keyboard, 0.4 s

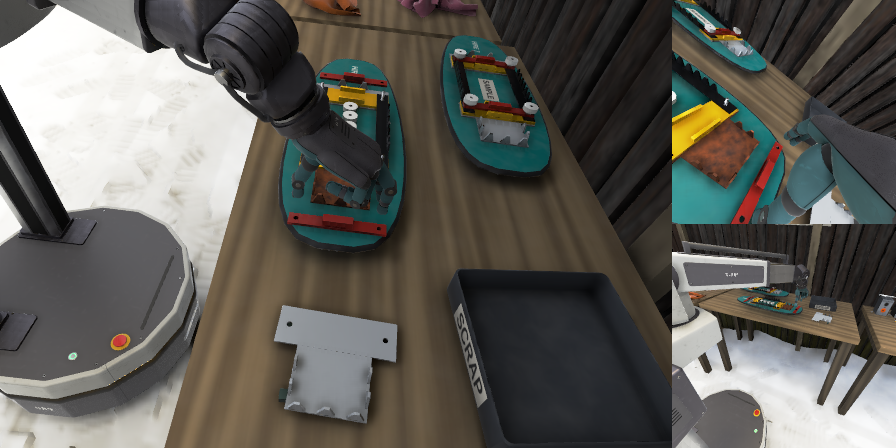R 48 391 411, -2 100 5, 100 3 -6, 93, tips 16 -10 122, 23 103 119, 6 104 123, -8 32 78, -18 33 70. Base. Camera 1338, 8 73 68, 99 -10 0

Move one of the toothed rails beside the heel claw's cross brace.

> d8 w23 x14 thumb 0 12 0 index 0 -10 3 middle 0 -12 0
